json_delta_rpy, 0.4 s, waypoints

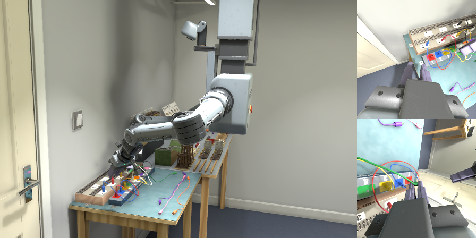R 471 135 152, -12 72 -68, -30 63 72, 10. L 466 339 196, 56 -32 -76, -49 -87 0, 22. Base. Camera -160 1652 735, 24 -95 -20, -97 -25 3

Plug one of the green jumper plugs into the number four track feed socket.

{"right": {"position": {"x": 50.1, "y": -5.4, "z": -0.9}, "rotation": {"roll": -12.0, "pitch": 18.7, "yaw": -33.6}, "grip": 0.00}, "left": {"position": {"x": -0.3, "y": 0.2, "z": -0.1}, "rotation": {"roll": 0.1, "pitch": 0.3, "yaw": 0.5}}, "base": {"forward": 0.2, "left": -0.1, "turn_left": 0.0}}
